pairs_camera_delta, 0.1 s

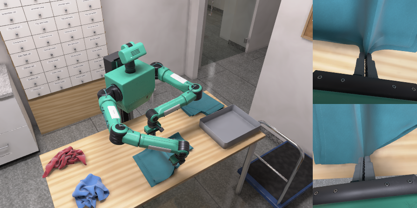R 118 377 1578, -16 61 78, 81 -38 46, 2. L -23 239 1763, 2 78 62, -85 34 -40, 3. Base. Camera 1369, -1 -79 -62

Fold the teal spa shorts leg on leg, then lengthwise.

R: position x=+2 y=+8 z=+10 rotation rx=-3.6 ry=+2.4 rz=-1.4 grip=-2 | L: position x=+0 y=+10 z=+9 rotation rx=-0.1 ry=+0.0 rz=+0.0 grip=-3 | base forward=+0 left=+0 turn_left=+0.0
